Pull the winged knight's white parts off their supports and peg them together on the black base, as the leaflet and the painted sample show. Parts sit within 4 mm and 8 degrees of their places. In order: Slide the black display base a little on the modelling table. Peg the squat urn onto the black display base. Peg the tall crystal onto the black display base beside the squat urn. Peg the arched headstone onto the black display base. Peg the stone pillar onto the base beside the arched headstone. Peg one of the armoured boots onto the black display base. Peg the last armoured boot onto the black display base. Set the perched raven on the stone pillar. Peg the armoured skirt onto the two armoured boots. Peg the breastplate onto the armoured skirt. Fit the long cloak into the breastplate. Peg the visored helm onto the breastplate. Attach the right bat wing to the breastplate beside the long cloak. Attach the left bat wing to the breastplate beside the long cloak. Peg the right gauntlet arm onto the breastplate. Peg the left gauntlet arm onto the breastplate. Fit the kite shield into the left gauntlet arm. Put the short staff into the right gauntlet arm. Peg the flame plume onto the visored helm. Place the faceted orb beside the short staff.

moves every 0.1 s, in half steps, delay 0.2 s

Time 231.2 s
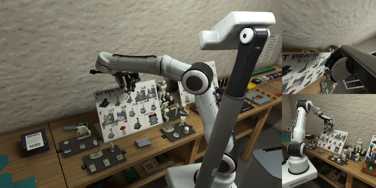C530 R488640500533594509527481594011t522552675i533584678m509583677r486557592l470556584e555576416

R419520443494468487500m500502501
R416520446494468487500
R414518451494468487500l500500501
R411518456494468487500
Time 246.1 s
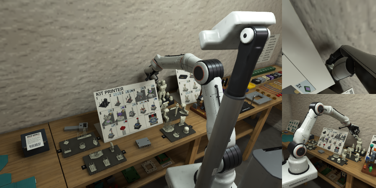C530 R537661581540584536442493581000t521556676i534575678m509577678r486562579l469560572e575578442

Rt500498500i500502500m500502500
Rt500495500i500506500m500506500r500499501l500499501
Rt500491500i500510500m500510500r500497506l501498505
Ri500509500r500498505l501498504
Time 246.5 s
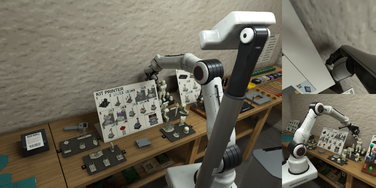C530 R537661581540584536442493581004t521553676i534578677m509579677r486562579l469560572e575578442

Rt500495501i500506501r500498509l501498507
Rr500499506
R502494499r500500505l500500504
R501480497t501500500r500500503l501500502
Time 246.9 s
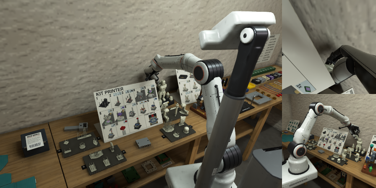C530 R537661581540584536442493581023t521544677i534589678m509589678r486558589l469556580e575578442

R501464497r500500503l501500502
R501442497500500500500l501500502
R502430499r500499502l500500502
R502432499l500499502
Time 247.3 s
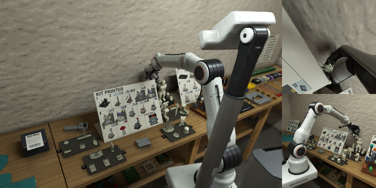C530 R537654581540584536442493581023t521544677i534589678m509589678r486558592l470556583e576577441

R502444499
R502468499
R501488497
R503498497
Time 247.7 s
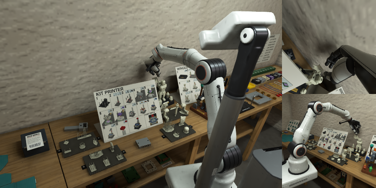C530 R537642581540584536442493581023t521544677i534589678m509589678r486557594l469555585e577576439

hold
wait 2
R502494499
R502482499e499486503
R502466499e499468503
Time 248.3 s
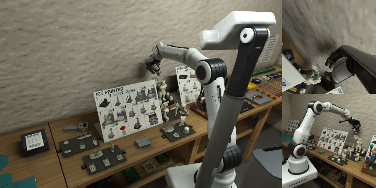C530 R537642581540584536442493581023t521544677i534589678m509589678r486557594l469555585e577576439

R501456497e499458503
R501460497e499460503
R501468497e499468503
Re499484503
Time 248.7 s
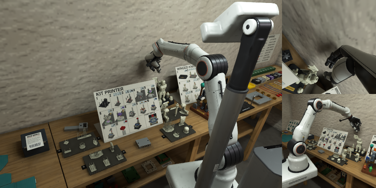C530 R537635581540584536442493581023t521544677i534589678m509589678r486557594l469555585e577568439

hold
hold
R504496499
hold
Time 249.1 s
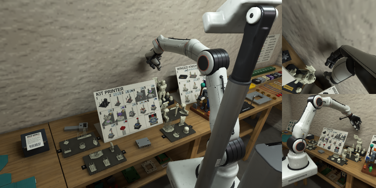C530 R537633581540584536442493581023t521544677i534589678m509589678r486557594l469555585e577566439

R503498497
R508508487497500503500
R516520473494500506500
R524538460491500511500
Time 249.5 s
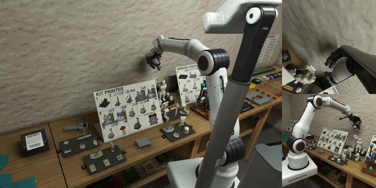C530 R537633580540584536442493581023t521544677i534589678m509589678r486557594l469555585e577566439

R529554450487500517500
R534566444482500523500
R536566445479500524500
R536570443477498527500
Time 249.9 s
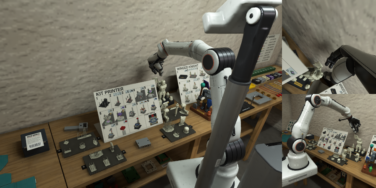C530 R542645570529592528443494582023t521544677i534589678m509589678r486557594l469555585e582562433

R534572444477498527500
R534572446477500527500
R533570449479500524500
R529562454484500520500
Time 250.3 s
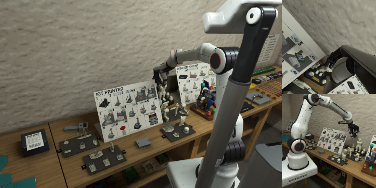C530 R549661557511599513443496582023t522544677i534589678m509589678r486557594l469555585e587560431

R524554460488500515500
R516540471492500509500
R511530482495500504500
R505514490496500501500
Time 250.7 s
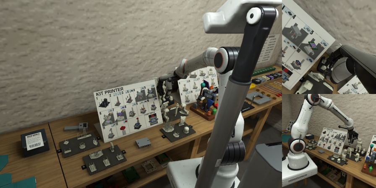C530 R553673549501600504443497582023t521544677i534589678m509589678r486557594l469555585e590561432

hold
hold
hold
R501518497
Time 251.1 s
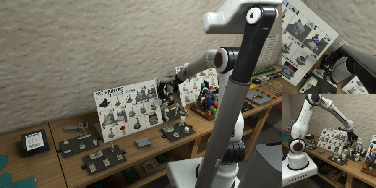C530 R554675547500600502443498582023t521544677i534589678m509589678r486557594l469555585e590561433

R501538497
R501558497
R500560500
R501556497
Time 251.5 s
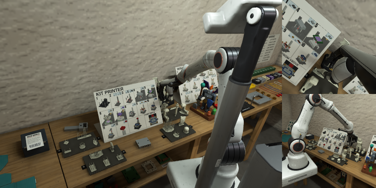C530 R554681547500600502443498582023t521544677i534589678m509589678r486557594l469555585e590563436

R501540497
R501520497
hold
hold
